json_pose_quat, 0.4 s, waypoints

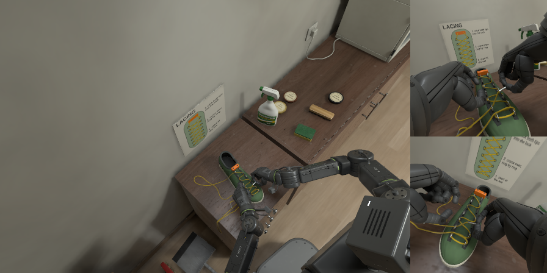R 482 -23 102, 7 37 -93, 100 -2 7, 0, tips 14 32 91, 16 44 92, 5 37 57, -8 34 51, -18 33 46. L 485 35 117, 41 -55 -73, -89 -9 -44, 5, tips 15 -26 91, 15 -52 91, 6 -37 62, -8 -34 56, -18 -33 50. Base. Camera 193 322 1295, 46 -22 -86, -59 -80 -10
{"right": {"position": [0.482, -0.023, 0.102], "rotation": [0.108, -0.695, -0.693, -0.160], "gripper": 0.000, "thumb": [0.014, 0.032, 0.091], "index": [0.016, 0.044, 0.092], "middle": [0.005, 0.037, 0.057], "ring": [-0.008, 0.034, 0.051], "little": [-0.018, 0.033, 0.046]}, "left": {"position": [0.485, 0.035, 0.117], "rotation": [0.044, 0.639, -0.674, 0.367], "gripper": 0.005, "thumb": [0.015, -0.026, 0.091], "index": [0.015, -0.052, 0.091], "middle": [0.006, -0.037, 0.062], "ring": [-0.008, -0.034, 0.056], "little": [-0.018, -0.033, 0.050]}, "base": [0.000, 0.000, 0.000]}

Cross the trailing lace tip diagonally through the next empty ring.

{"right": {"position": [0.482, -0.026, 0.105], "rotation": [0.161, -0.705, -0.660, -0.202], "gripper": 0.001, "thumb": [0.015, 0.036, 0.089], "index": [0.017, 0.041, 0.090], "ring": [-0.008, 0.034, 0.050]}, "left": {"position": [0.487, 0.032, 0.118], "rotation": [0.005, 0.631, -0.687, 0.360], "thumb": [0.015, -0.027, 0.091], "index": [0.015, -0.052, 0.092], "middle": [0.006, -0.037, 0.061], "ring": [-0.008, -0.034, 0.055]}}
